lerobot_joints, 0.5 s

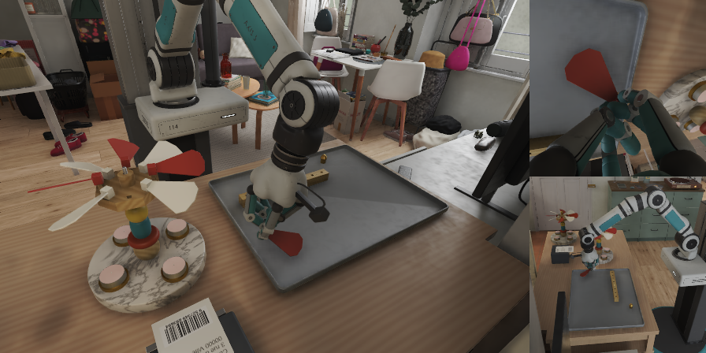R joints -2 37 88 -14 63 152, 633 -33 46, -11 -22 -97, -78 -59 22, 25, tips 0 29 98, 12 -3 148, 5 -15 115, -4 -17 113, -11 -3 146. Torso joints 580. Base. Camera 959 -258 431, -68 47 -56, 55 83 3
{"j1.pos": -2.1, "j2.pos": 36.5, "j3.pos": 87.7, "j4.pos": -14.1, "j5.pos": 63.1, "j6.pos": 151.5, "grip.pos": 16, "thumb_x.pos": 0.0, "thumb_y.pos": 29.1, "thumb_z.pos": 98.1, "index_x.pos": 12.3, "index_y.pos": -3.2, "index_z.pos": 147.6, "middle_x.pos": 5.3, "middle_y.pos": -14.6, "middle_z.pos": 114.9, "ring_x.pos": -4.3, "ring_y.pos": -16.7, "ring_z.pos": 113.3, "little_x.pos": -11.4, "little_y.pos": -3.1, "little_z.pos": 146.2, "t1.pos": 579.6, "forward.pos": 0.0, "left.pos": 0.0, "turn_left.pos": 0.0}

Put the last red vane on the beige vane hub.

{"j1.pos": 3.0, "j2.pos": 27.2, "j3.pos": 85.5, "j4.pos": -7.8, "j5.pos": 71.1, "j6.pos": 155.3, "grip.pos": 20, "thumb_x.pos": 0.0, "thumb_y.pos": 28.3, "thumb_z.pos": 100.0, "index_x.pos": 3.3, "index_y.pos": -2.4, "index_z.pos": 142.9, "middle_x.pos": -11.7, "middle_y.pos": -16.7, "middle_z.pos": 95.2, "ring_x.pos": 12.7, "ring_y.pos": -17.7, "ring_z.pos": 95.1, "little_x.pos": -3.6, "little_y.pos": -2.5, "little_z.pos": 142.6, "t1.pos": 579.6, "forward.pos": 0.0, "left.pos": 0.0, "turn_left.pos": 0.0}
